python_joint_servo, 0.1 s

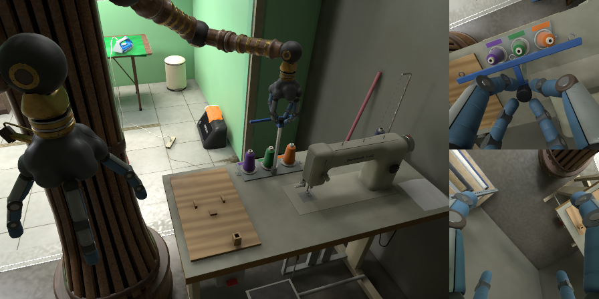R joints 24 85 -83 96 85 -97 -18, 678 -2 553, 0 0 -100, 0 100 0, 195, tips 0 -110 179, 109 0 179, 0 109 179, -109 0 179. L joints -51 -58 88 101 58 -94 -101, 228 794 310, 1 0 -100, -30 95 0, 34, tips 0 27 179, 27 1 179, 0 -27 179, -27 0 178. Torso joints 661. Base. Camera 1165 37 1010, -71 37 -60, 45 89 3
right.servo_j([0.411, 1.475, -1.457, 1.669, 1.485, -1.693, -0.323])
right.gripper.move(0.195)
right.move_thumb(0.000, -0.110, 0.179)
right.move_index(0.109, 0.000, 0.179)
right.move_middle(0.000, 0.109, 0.179)
right.move_ring(-0.109, 0.000, 0.179)
left.servo_j([-0.896, -1.006, 1.538, 1.755, 1.010, -1.633, -1.767])
left.gripper.move(0.034)
left.move_thumb(0.000, 0.027, 0.179)
left.move_index(0.027, 0.001, 0.179)
left.move_middle(0.000, -0.027, 0.179)
left.move_ring(-0.027, 0.000, 0.178)
torso.move(0.661)
base.move(0.000, 0.000, 0.000)

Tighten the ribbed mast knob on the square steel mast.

right.servo_j([0.410, 1.477, -1.455, 1.669, 1.487, -1.695, -0.323])
left.servo_j([-0.896, -0.930, 1.608, 1.758, 0.943, -1.703, -1.358])
left.gripper.move(0.035)
left.move_index(0.028, 0.001, 0.179)
left.move_middle(0.000, -0.028, 0.179)
torso.move(0.659)
